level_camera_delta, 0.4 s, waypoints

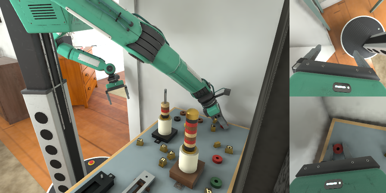R 360 458 691, 58 80 -16, -24 -1 -97, 32. L -181 477 1035, 26 91 -31, -92 14 -37, 110. Base. Camera 1254, -1 40 91, 100 3 0

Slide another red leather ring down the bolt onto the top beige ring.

R496454499500500500468 L500500500 B500500500
